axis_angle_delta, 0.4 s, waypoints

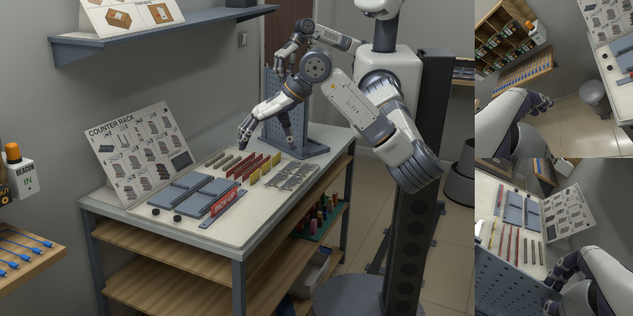R 396 -376 333, 2 5 -100, 75 66 5, 14, tips 15 32 124, 24 61 125, 6 61 125, -10 41 61, -21 39 56. L 363 533 383, 0 0 -100, -100 0 0, 96, tips 15 12 123, 21 -106 124, 4 -106 125, -13 -107 122, -28 -104 102. Base. Camera 252 1544 791, 17 -90 -40, -98 -17 -2

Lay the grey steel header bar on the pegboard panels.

right position: 0.0 0.0 0.2; gripper: 1.7; thumb: 0.0 -0.2 0.0; index: 0.0 0.2 0.0; middle: 0.0 0.2 0.0; ring: 0.0 -0.1 0.5; little: 0.0 0.0 0.3
left position: 0.0 0.0 0.0
base: 0.0 0.1 0.0
